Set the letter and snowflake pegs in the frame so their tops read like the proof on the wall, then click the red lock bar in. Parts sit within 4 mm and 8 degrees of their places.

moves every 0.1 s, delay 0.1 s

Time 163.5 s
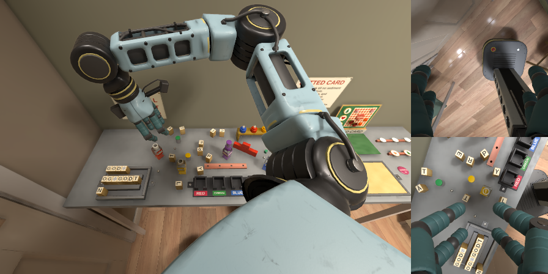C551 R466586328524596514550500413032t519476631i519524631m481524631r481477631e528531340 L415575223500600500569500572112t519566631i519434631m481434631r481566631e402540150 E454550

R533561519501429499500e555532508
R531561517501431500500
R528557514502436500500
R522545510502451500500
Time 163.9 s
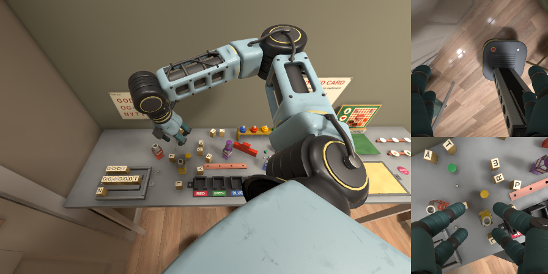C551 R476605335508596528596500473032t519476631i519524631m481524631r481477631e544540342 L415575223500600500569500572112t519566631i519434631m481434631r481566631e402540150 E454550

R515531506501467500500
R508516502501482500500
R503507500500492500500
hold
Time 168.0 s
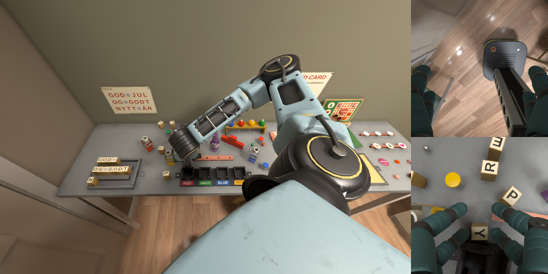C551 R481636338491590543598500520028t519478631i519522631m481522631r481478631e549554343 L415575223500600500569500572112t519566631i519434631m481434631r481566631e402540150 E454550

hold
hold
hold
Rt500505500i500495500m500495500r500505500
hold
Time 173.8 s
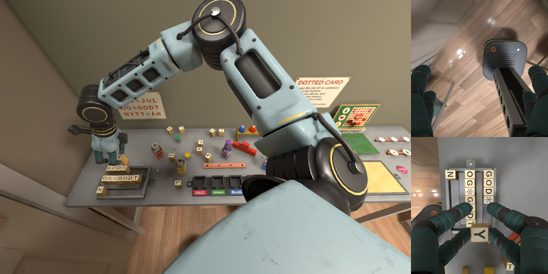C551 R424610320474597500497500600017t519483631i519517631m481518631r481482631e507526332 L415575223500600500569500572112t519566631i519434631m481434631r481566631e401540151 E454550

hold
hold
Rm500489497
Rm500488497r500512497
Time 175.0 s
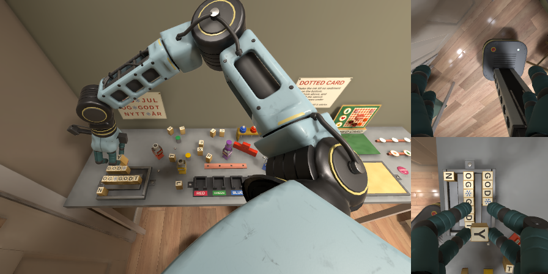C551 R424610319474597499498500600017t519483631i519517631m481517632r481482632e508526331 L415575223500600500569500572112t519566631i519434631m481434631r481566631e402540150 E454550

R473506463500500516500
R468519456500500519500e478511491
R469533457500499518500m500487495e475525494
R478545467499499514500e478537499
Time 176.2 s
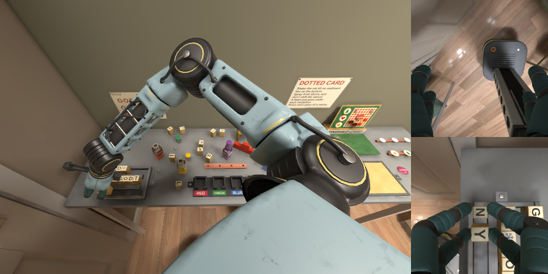C551 R410630302451587499497500600017t519483631i519517631m481518631r481483631e497541328 L415575223500600500569500572112t519566631i519434631m481434631r481566631e403540150 E454550

R501500500r500513494
R500501500
R500505500
R500509500m500485494r500513495e500513502
R500512501e499517502
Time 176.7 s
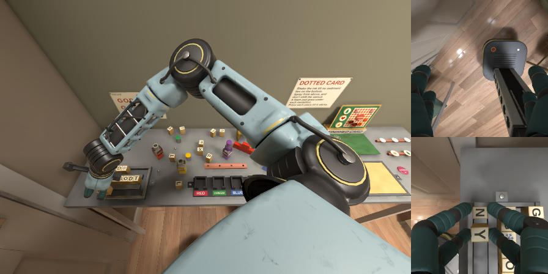C551 R410631302451587499497500600017t519483631i519517631m481518631r481483631e497542328 L415575223500600500569500572112t519566631i519434631m481434631r481566631e403540150 E454550

R500513501e499519502
R498511501e498514500
R497508500e498510499
R496504499
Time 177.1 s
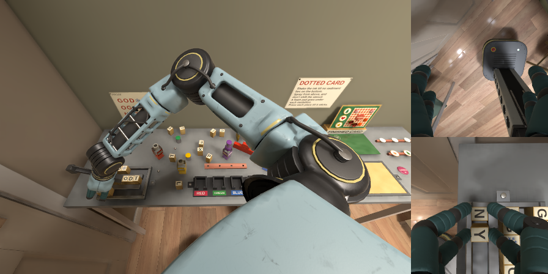C551 R410635302451587499497500600017t519483631i519517631m481517631r481483631e496547329 L415575223500600500569500572112t519566631i519434631m481434631r481566631e403540150 E454550

R497501499
Rr500514496
R500499500
hold
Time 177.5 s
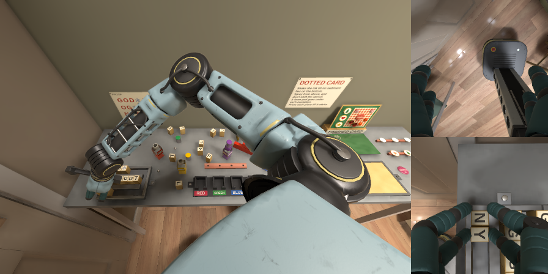C551 R408636302451587499497500600017t519483631i519517631m481517631r481483631e496548328 L415575223500600500569500572112t519566631i519434631m481434631r481566631e403540150 E454550

Rm500485495
hold
Rr500515495
Rt500493500i500507500m500492496r500507496
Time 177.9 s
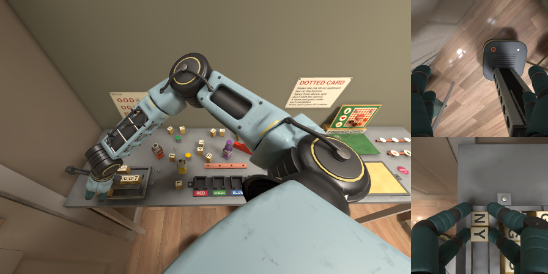C551 R408636302451587499497500600017t519483631i519517631m481517631r481482631e495548328 L415575223500600500569500572112t519566631i519434631m481434631r481566631e403540150 E454550

Rm500494496r500506496
Rm500495496r500505496
Ri500503500m500496497r500504497
Rm500497498r500503498
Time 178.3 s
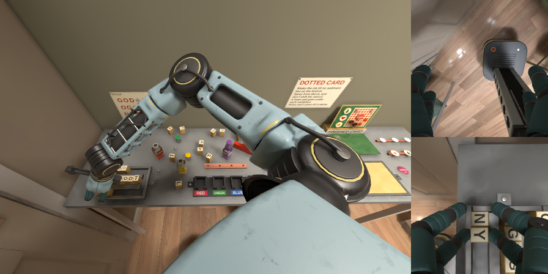C551 R408636302451587499497500600029t519477631i519522631m481518630r481482630e496548328 L415575223500600500569500572112t519566631i519434631m481434631r481566631e403540150 E454550

Rm500498499r500502499
Rm500499499r500501499
Rm500500499r500500499
Rm500501500r500499500
Rm500502501r500499501
Rm500502502r500498501
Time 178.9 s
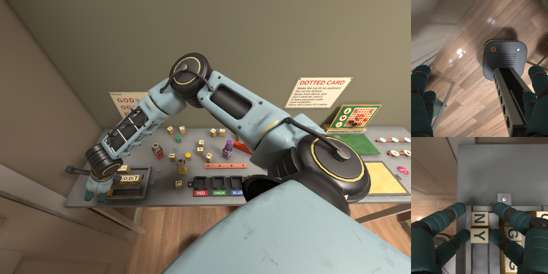C551 R408636302451587499497500600031t519476631i519524631m481519629r481480629e496548328 L415575223500600500569500572112t519566631i519434631m481434631r481566631e403540150 E454550

Rm500503502r500497502
Rm500503501r500497501
R501499499m500503501r500497501
R501497499
R501493499
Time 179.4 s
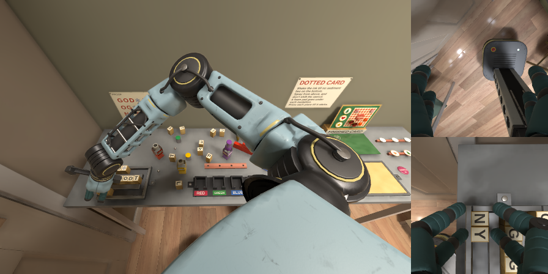C551 R408636302451587499497500600031t519476631i519524631m481522631r481477631e496548328 L415575223500600500569500572112t519566631i519434631m481434631r481566631e403540150 E454550

R502488500
R506478504500497499500
R514470509501492497500
R529471522504481492500
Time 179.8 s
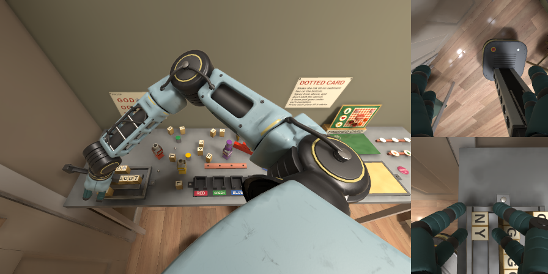C551 R408633302451587499497500600031t519476631i519524631m481524631r481476631e497546329 L415575223500600500569500572112t519566631i519434631m481434631r481566631e403540150 E454550

R545478534506470486500
R558486544510460482500e541493522
R566492548512454481500e542495520
R569494549515451481500e540493516
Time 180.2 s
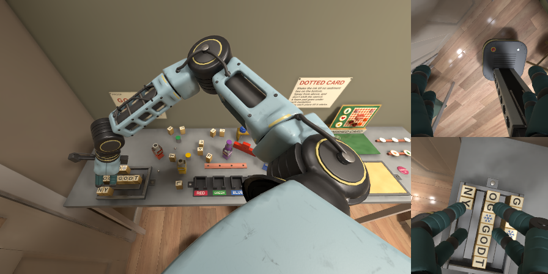C551 R419625311462592493471495596031t519476631i519524631m481524631r481476631e507542335 L415575223500600500569500572112t519566631i519434631m481434631r481566631e403540150 E454550

R570495549518450483500e539491513
R570495549520451485500e542489511
R570496548522452488500
R568498545523453491500e553498509
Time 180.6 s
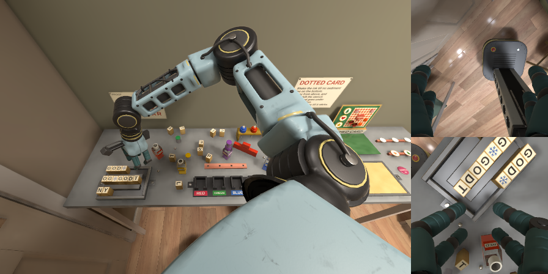C551 R441624327482598497426489566031t519476631i519524631m481524631r481476631e520539340 L415575223500600500569500572112t519566631i519434631m481434631r481566631e403540150 E454550

R564502542523456494500e559510508
R552513533519465496500e550519506
R537523523513476498500e536523504
R521527512508487499500e516521502
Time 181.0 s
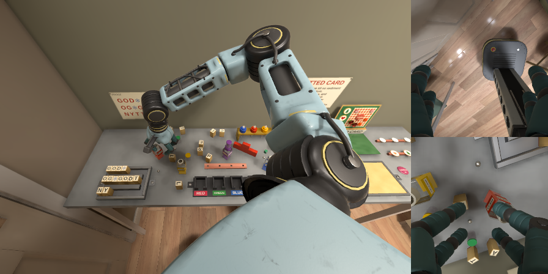C551 R460624341487598514404484521031t519476631i519524631m481524631r481476631e538540343 L415575223500600500569500572112t519566631i519434631m481434631r481566631e402540150 E454550

R510524505e507519502
R504515501
hold
R501503500
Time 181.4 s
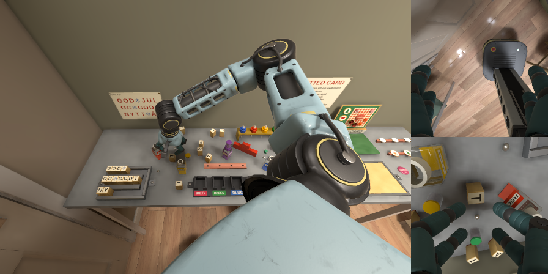C551 R465632344486597518402484509031t519476631i519524631m481524631r481476631e542547343 L415576223500600500569500572112t519566631i519434631m481434631r481566631e402540150 E454550

R501501499500500500500
hold
hold
hold
R500502500
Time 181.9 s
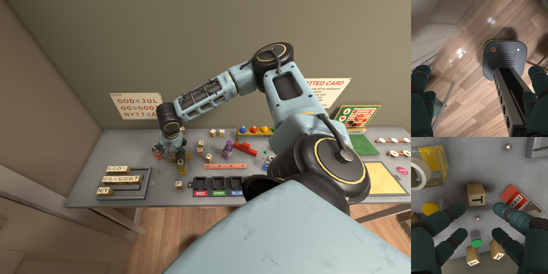C551 R465633344486597519402484509031t519476631i519524631m481524631r481476631e542548343 L415576223500600500569500572112t519566631i519434631m481434631r481566631e402540150 E454550

R500505500
R500512500
R501518499
R501518499
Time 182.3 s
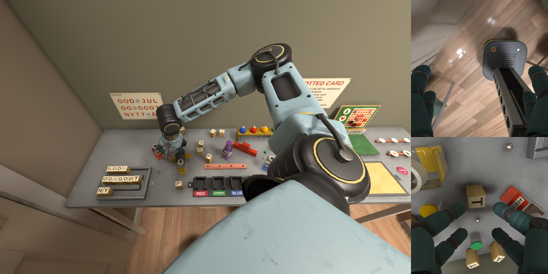C551 R465635344486597519402484509031t519476631i519524631m481524631r481476631e542548344 L415576223500600500569500572112t519566631i519434631m481434631r481566631e402540150 E454550

R501514499
hold
hold
hold
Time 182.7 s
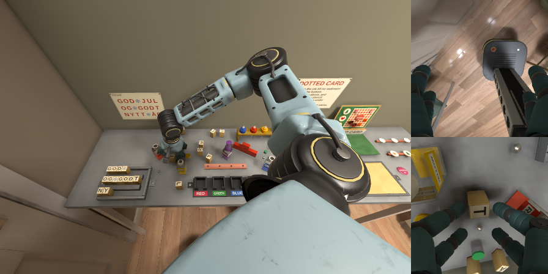C551 R465640344486597519402484509031t519476631i519524631m481524631r481476631e540551344 L415576223500600500569500572112t519566631i519434631m481434631r481566631e402540150 E454550

hold
Rt500506500i500495500m500494500r500505500
hold
Rt500506500i500495500r500505500
Rt500504500i500495500m500495500r500505500
Rt500502499i500497499m500497499r500502499
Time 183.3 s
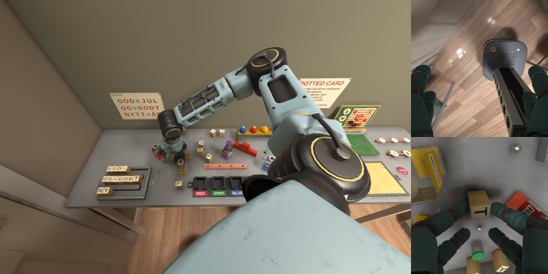C551 R465640344486597519402484509022t519482631i519520631m481519631r481480631e540551344 L415576223500600500569500572112t519566631i519434631m481434631r481566631e402540150 E454550

Rt500505498i500492498m500493498r500506498
Rt500507497i500489496m500491496r500508497
R501495499m500493497
R500487499t500507498i500489496m500495498r500505498
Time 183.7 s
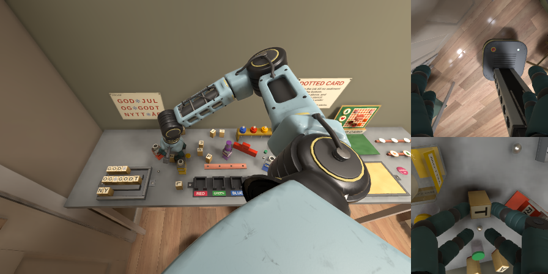C551 R465640344486597519402484509020t519483631i519519631m481512630r481486629e540551344 L415576223500600500569500572112t519566631i519434631m481434631r481566631e402540150 E454550

R498472497500502500500
R494460493500507500500
R481461481499520500500i500490497r500501500e476483498
R467469468498534499500e450485496
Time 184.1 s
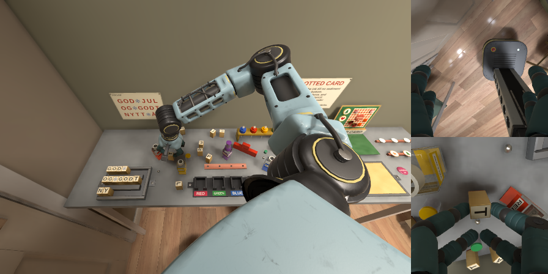C551 R465633343486597519402484511019t519483631i519518631m481508628r481491628e541548343 L415576223500600500569500572112t519566631i519434631m481434631r481566631e402540150 E454550

R452482454497548499500e426491491
R443490445497556499500e414499483
R438497439497560501500e411506474
R437499436497562501500e414512465
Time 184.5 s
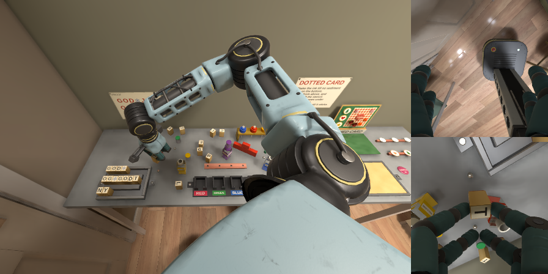C551 R452625332496598520416486552020t519483631i519518631m481508628r481491628e523544341 L415575223500600500569500572112t519566631i519434631m481434631r481566631e402540150 E454550

R437499436497562502500e420514457
R439501438498559503500
R450509449498549503500
R463518462499536503500
